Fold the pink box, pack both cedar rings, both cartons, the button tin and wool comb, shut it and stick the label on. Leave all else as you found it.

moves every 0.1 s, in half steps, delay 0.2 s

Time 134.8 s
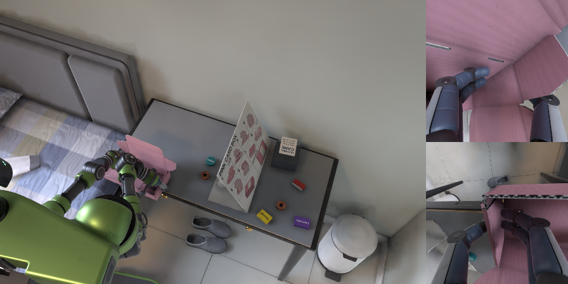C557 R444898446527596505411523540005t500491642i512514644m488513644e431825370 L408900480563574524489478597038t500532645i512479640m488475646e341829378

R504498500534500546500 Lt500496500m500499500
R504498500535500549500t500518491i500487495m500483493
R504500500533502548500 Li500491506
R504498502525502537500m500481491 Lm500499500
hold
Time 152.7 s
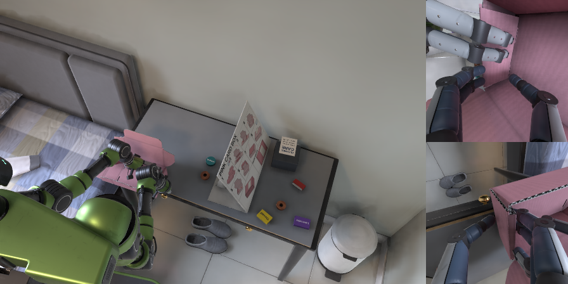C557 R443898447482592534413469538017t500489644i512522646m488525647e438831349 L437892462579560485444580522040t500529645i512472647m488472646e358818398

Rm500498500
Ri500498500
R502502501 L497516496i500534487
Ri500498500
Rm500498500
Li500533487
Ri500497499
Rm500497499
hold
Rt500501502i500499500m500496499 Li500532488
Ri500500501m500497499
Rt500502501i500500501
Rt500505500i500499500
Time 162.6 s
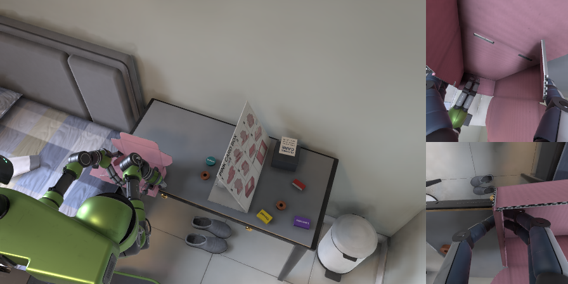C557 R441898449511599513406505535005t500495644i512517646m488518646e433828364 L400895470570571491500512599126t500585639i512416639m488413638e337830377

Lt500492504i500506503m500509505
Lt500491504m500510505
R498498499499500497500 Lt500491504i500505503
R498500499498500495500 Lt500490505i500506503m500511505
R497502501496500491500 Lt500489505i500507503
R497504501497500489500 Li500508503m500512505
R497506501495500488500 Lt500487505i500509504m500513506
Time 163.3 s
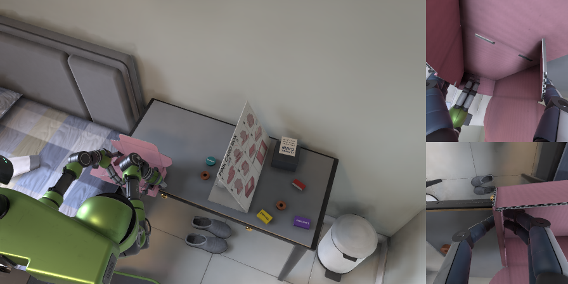C557 R441898449511598513406506535005t500495644i512517646m488517646e433827364 L400895470570571491500512599126t500583640i512420641m488415640e337830377

R498506499495500488500
R498508499495500488500 Lt500486506i500510504m500514506
R498510499
R498510499497500494500 Lt500484506i500512505m500515506
Rt500510495i500495500m500498500 Lt500479509i500517507m500520509
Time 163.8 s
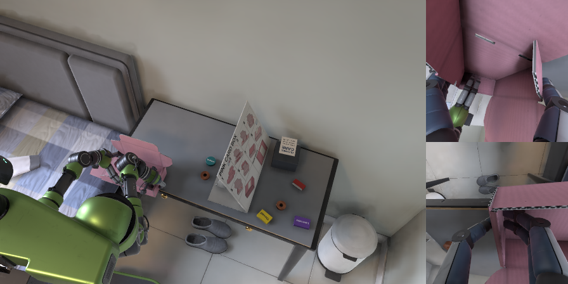C557 R441898449518598510407514535005t500495644i512517645m488517646e432826367 L400895470570571491500512599126t500582640i512421642m488416640e337830377

Lt500478509i500518507m500521509
hold
Lt500476509i500519507m500521508
Lt500475509i500520507m500522508
hold
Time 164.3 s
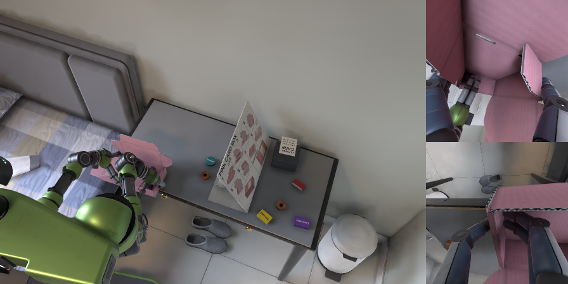C557 R441898449522597509408517535005t500494644i512517646m488517646e431825369 L399895470570571491500512599126t500582641i512423643m488417641e337830377

Lt500473509i500523507m500523508
hold
R498502499t500505498i500497499m500499500
R496494498500500500500t500499500i500501500m500501500
R496492498t500498500i500502500m500502500
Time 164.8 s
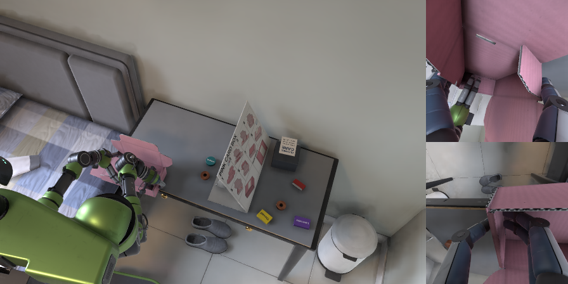C557 R441899449522597509408517535005t500494644i512517646m488517646e431825369 L399895470570571491500512599126t500582641i512423643m488417641e337830377

R496492498t500498500i500503500m500503500
Rt500498499i500503500m500504500
Ri500502500 Lt500475508i500524507m500522508
hold
hold
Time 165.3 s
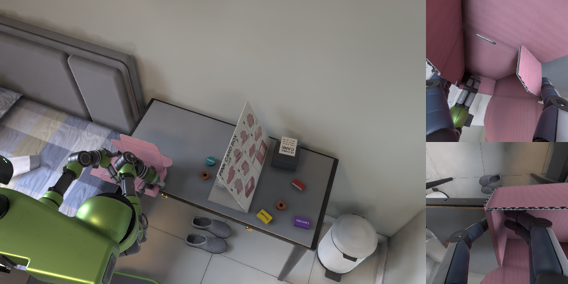C557 R440898449522597509408517535014t500489645i512521647m488520646e431826368 L400895470570571491500512599126t500582641i512423643m488417641e337830377

Rm500499500
Ri500499499m500497500
R500500500t500496501m500496500
R495498504t500496502m500499500 Li500525508
R493496508500498500500t500503499i500496499m500496498
R496496507t500511496i500491498m500492497
R500496504t500515493i500488497m500489496
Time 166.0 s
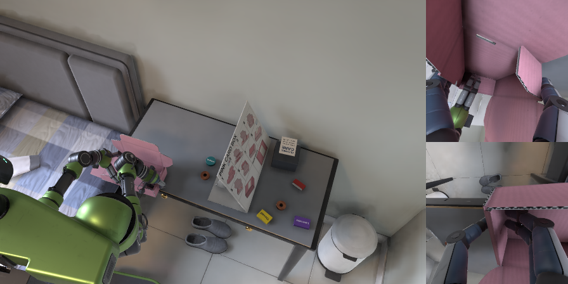C557 R440897449522597509408517535018t500486645i512522646m488520647e431825369 L400895470570571491500512599126t500581641i512423644m488417641e337830377

R504496502503500504500i500491497 Li500526507m500521507
R502494501506500510500t500514494i500494498m500494499
R503496499510500524500
R503498499513500535500
R504500497515500543500t500513495i500496499m500495499 Lt500476509i500525507m500519507
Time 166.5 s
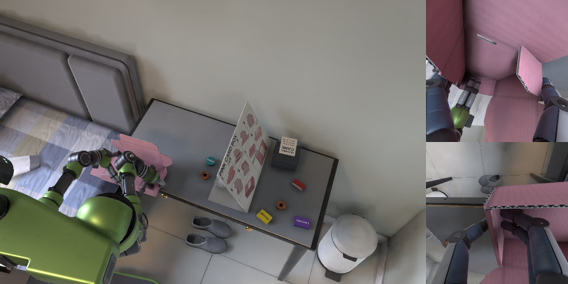C557 R440897450520597509407516534005t500490643i512513644m488513644e431826369 L400895470570571491500512599126t500582640i512424644m488418641e337830377

R504498497518498546500t500512495i500495499m500494498
R504498497518498546500m500493498
R503498499517498544500i500494498
R502498501515500538500m500492497
R500498500514500533500
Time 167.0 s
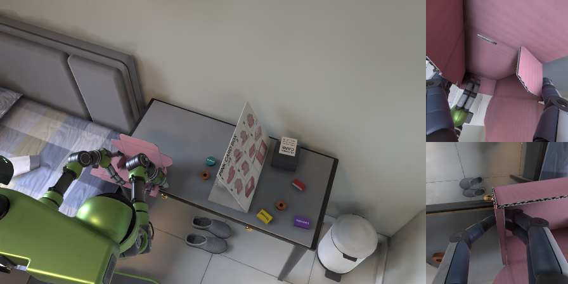C557 R441898450494598519407488534004t500492643i512514645m488514645e436829360 L400895470570571491500512599126t500583640i512425644m488418642e337830377

R498498499511500522500
hold
Rt500510496i500493497m500491496 Lt500475509i500526507m500518507
hold
hold
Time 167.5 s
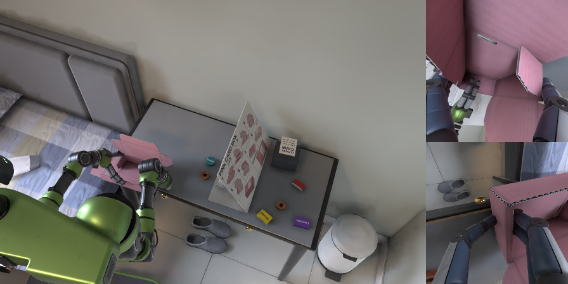C557 R441898450475593526411468532004t500493643i512514645m488515646e439830355 L400895470569571491500512599126t500583640i512425644m488418642e337830377

Lt500483507i500518506m500512505
Lt500495502i500505502m500503501
Lt500501499i500499500m500499499
Lt500502498i500498500m500498498
Lt500502498i500497500m500497497
Lt500503498i500497499m500496497
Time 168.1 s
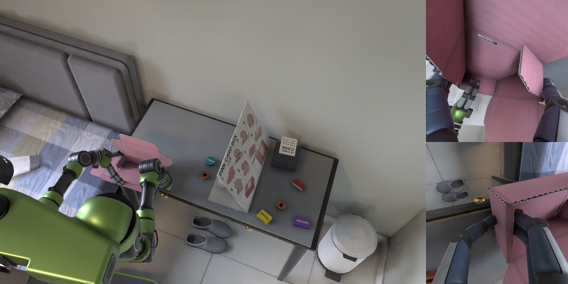C557 R441898450475593526411467532004t500493643i512514645m488515646e439830354 L400895470569571491500512599126t500585639i512423644m488417641e337830377

Lt500514491i500482488m500486492
Lt500517487i500473480m500483490
R500498500t500508497i500491496m500489495 Lt500516487i500480485m500488492
Lt500506495i500492494m500495496
L497496501t500503498i500498499
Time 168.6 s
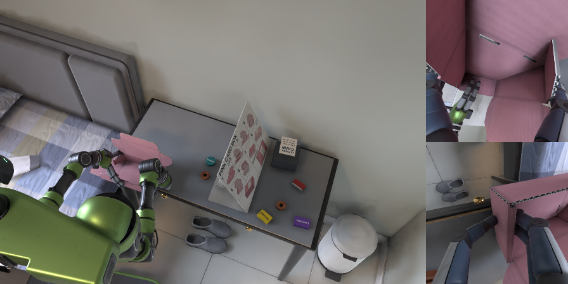C557 R441898450474593527411466532004t500494643i512515645m488516646e439830355 L400895470570571491500512599126t500599630i512406634m488404633e337830377

L487486507
L476472514
L462458520
L449448522t500498501i500501500
L440442522
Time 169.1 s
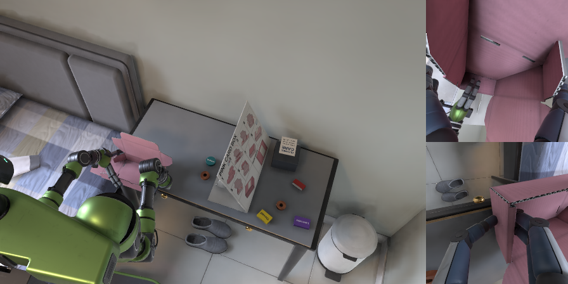C557 R441898450474593527411466532004t500494643i512515645m488515646e439830355 L399894471570571491500512599126t500604626i512398629m488400630e337830377

L441444520
L458460514
hold
Rt500507498m500488495
L498496499
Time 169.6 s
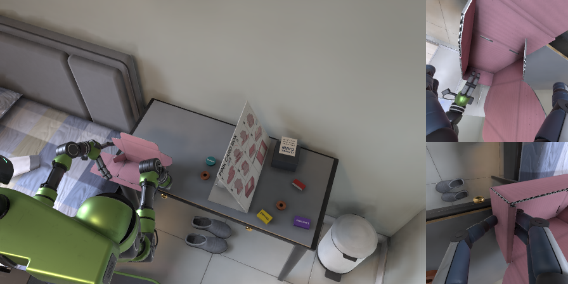C557 R441898450474593527411466532004t500494643i512515645m488515646e439830355 L388884475570571491500512599126t500600629i512401631m488400630e334830378

hold
Lt500501500i500501501m500501501
L493486480t500490507i500510506m500510506
L483466452t500488509i500513509m500513509
L479450431496498498500t500490507i500512508m500512508
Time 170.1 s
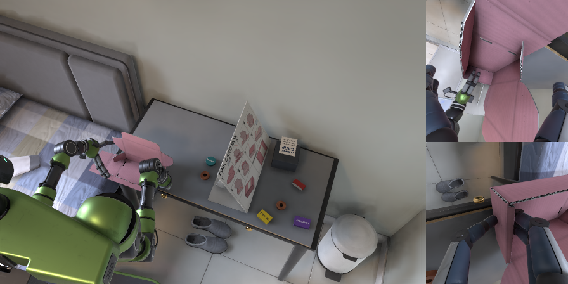C557 R441898450474593527411466532004t500493643i512515645m488515646e439830355 L387883475570571491500512599126t500601629i512401631m488400630e334830378

L483444422489496496500t500492505i500510506m500510506
L500454434477492496500t500486508i500514508m500514508
L520468456466488495500t500486508i500513507m500513507
L538482477457482495500t500488506i500511505m500511505
L548488492455478495500t500490503i500510502m500510503
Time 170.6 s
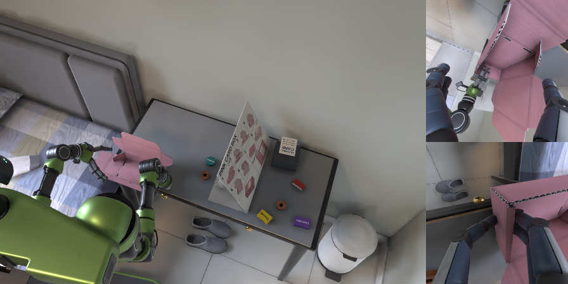C557 R441898450474593527411466532004t500493643i512515645m488515646e439830355 L384875465570570490499515599126t500587638i512416641m488415640e332832367

L553494499454476497500t500488501i500513501m500512501
L555496503454474500500t500488500i500512500m500513500
L557496504456472501500t500489500i500511500m500512500
L560498508457470504500t500489500i500511500m500512500
L560500511459468507500t500489500i500511500m500512500
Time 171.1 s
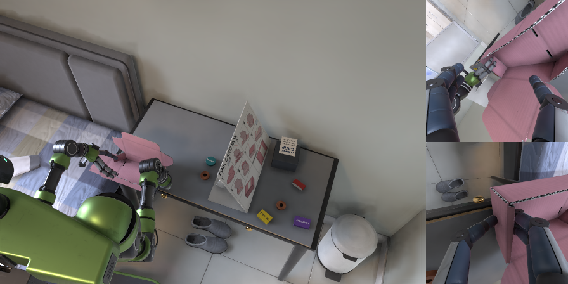C557 R441898450474593527411466532004t500493643i512515645m488515646e439830355 L392872462574564481487543589115t500567646i512436647m488434647e335831373

L562502511461468508500t500489500i500511500m500512500
L562504511465466510500t500489500i500511500m500512500
L562504511465464513500t500489500i500512500m500512500
L565506511467462514500t500490500i500505500m500505500
L567508512469460515500t500496500i500505500m500505500
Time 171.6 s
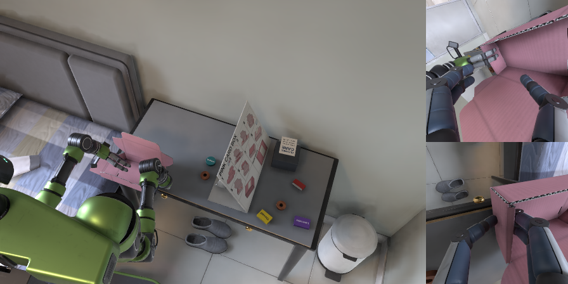C557 R441898450474593527411466532004t500493643i512515645m488515646e439830355 L406872464577560479466567566077t500548646i512454647m488454647e340828382

L568512510472460517500i500501500m500501500
L569516508475460520500t500495499i500506499m500506499
Rt500506498i500490496 L573524504479460521500t500499500i500501500m500501500
L576536499482460520500t500494499i500504500m500504500
L568544492487468516500t500501500i500499500m500499500
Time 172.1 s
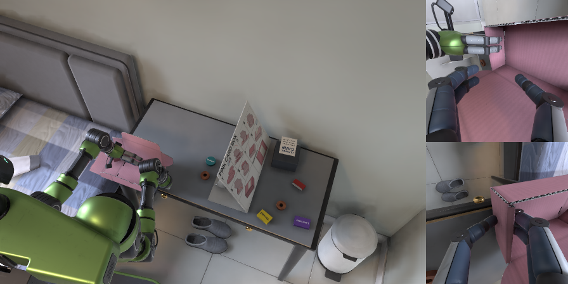C557 R441898450474593527411466532004t500493643i512515645m488515646e439830355 L419875467575564487444573539060t500540646i512462647m488462646e348825390

L552546488t500501500m500499500
L536544488497492505500i500499500
L526538489
L518534492
L514530492
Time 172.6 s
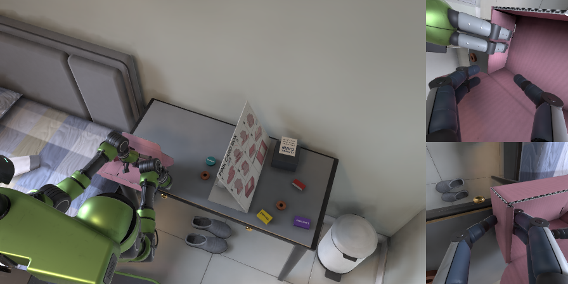C557 R441898450474593527412466532004t500493644i512514645m488515646e439830355 L432883466570571495431570520058t500538645i512463647m488463646e357820394

L510526494
L505524496
L502518496
hold
hold
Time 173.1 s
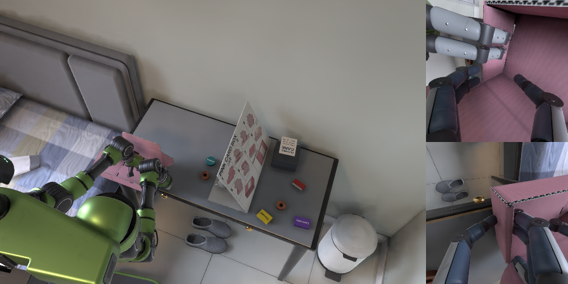C557 R441898450474593527411466532004t500493644i512514645m488515646e439830355 L435889465570571495431570520058t500538645i512463647m488463646e359819395

hold
hold
hold
L498498499
L497498501
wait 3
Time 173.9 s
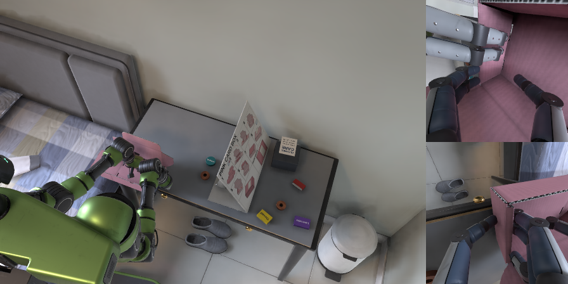C557 R441898450474593527412466532004t500493644i512514645m488515646e439830355 L435891465570571495431570520058t500538645i512463647m488463646e359819396

L498500499
L499510497
L502518496
L502522496
Rt500508497i500488495m500487494 L502520496
L499520497i500505500
L502520496i500507500
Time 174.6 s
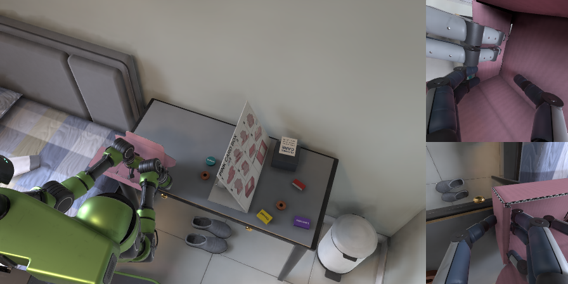C557 R441898450474593527412466532004t500492644i512514645m488514646e439830355 L435893465570571495431570520060t500538645i512459647m488463646e360818396

L502520496i500509500
L503520495t500505501i500512501
L505520496t500506501i500514501
L505522496t500508501i500516501
Lt500509501i500518500
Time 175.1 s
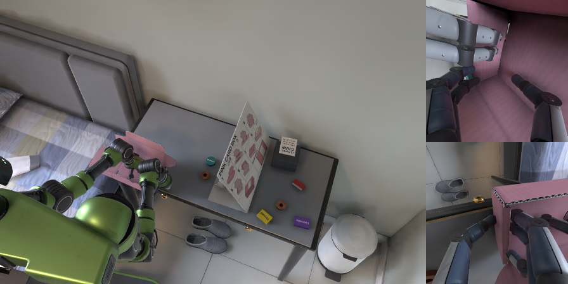C557 R441898450475593527411466532004t500492644i512513645m488513645e439830355 L434894465571570494432571520058t500534645i512455646m488463646e360818397

Lt500510501i500519500
Lt500511501i500521500
Lt500512501i500522500
Li500524500
Lt500513502i500525500
Rt500507497i500492496m500491496 L506524494i500526499
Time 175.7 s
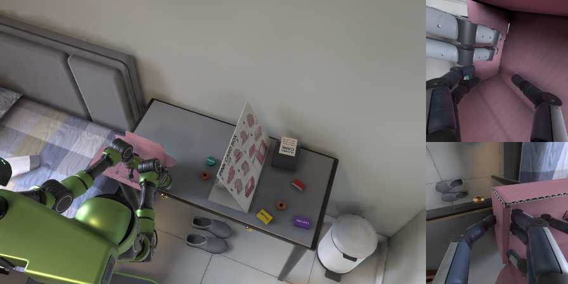C557 R441898450475593527411466532004t500492644i512513645m488513645e439830355 L434894465572569494433572520058t500535645i512455646m488463646e360818398

Rt500505498i500493497m500493497 Lt500513501i500526499
Rt500504499i500495498m500494498 Lt500513500i500527498
Rt500503499i500496498m500495498 Lt500513500i500527498
Ri500497499m500496498 L503524495t500514501i500528498
Rt500503499i500498499m500497498 Li500528497
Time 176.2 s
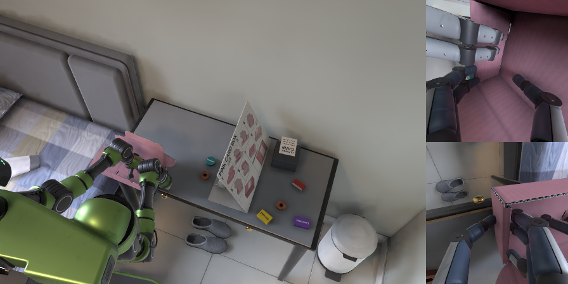C557 R441897450475593527411466532005t500491645i512514645m488514646e439830355 L435894465573568494434572520059t500537646i512458647m488463646e360818398

Lt500513500i500529497
Rt500502499i500498499 L503526495t500513500
Rm500497499 Li500529497
Li500529496
Li500529496
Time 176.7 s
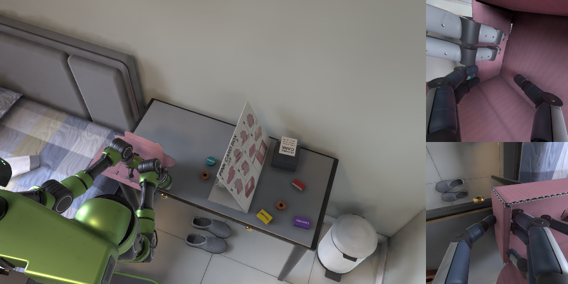C557 R441897450474593527411466532006t500491645i512515646m488515646e439830355 L435893465573568494434572520060t500539646i512460647m488463646e360818398

L500528496i500529496
Ri500498499 L497530496t500511500i500530496
L497534496
L495534497i500530495
L495534497t500510499
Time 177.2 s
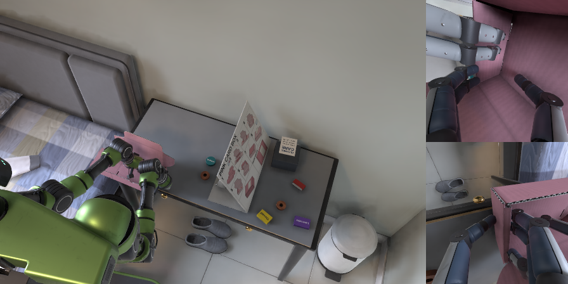C557 R441897450474593527411466532007t500491645i512515646m488515646e439830355 L435893465573568493434573520060t500539646i512461647m488463646e360818398

L493534496i500531495
L493534496t500500499i500511499m500502500
L495534497t500494500i500508500m500504500
L497534496i500508500
L501528494t500499500i500512500m500503500
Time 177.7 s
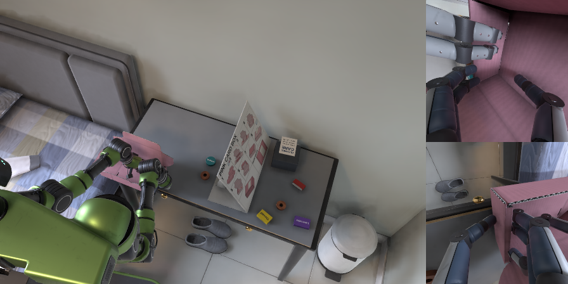C557 R441897450474593527411466532007t500491645i512515646m488515646e439830355 L434894466573568493435573520061t500539645i512458647m488463646e359818398

L504524493
hold
Lt500506501i500516501m500499500
Lt500507501i500516501m500498500
Lt500508501i500515501
Lm500498500
Rt500502500i500499500m500498500 L505522491t500509502i500514502m500498500
R497500501t500501500m500499500 L505524491
R496500500t500499500i500501500m500501500 L505528491
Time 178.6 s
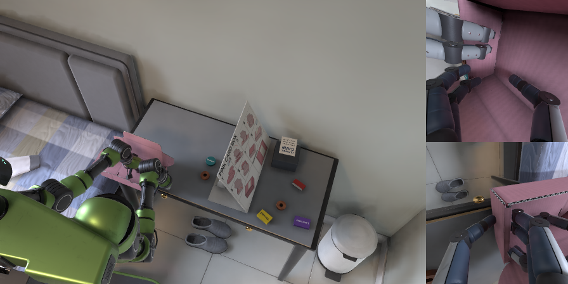C557 R441897450474593527411466532007t500491645i512515645m488515646e439830355 L433896466572569494433572520055t500529644i512448645m488465646e359818398

R496500500t500498500i500502500m500502500 L505532491
Rt500497500i500504500m500504500 L505534491i500514502
Rt500497499 L505536491
Ri500501500m500501500
Ri500498500 L508534490
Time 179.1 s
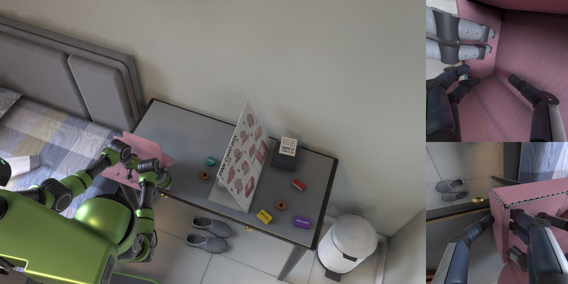C557 R440897450474593527411466532013t500487645i512517646m488517646e439830355 L432897466573568494434572520055t500528644i512446645m488464646e359817399

L506534489
L507534488t500513502
L509536489
hold
L509536489
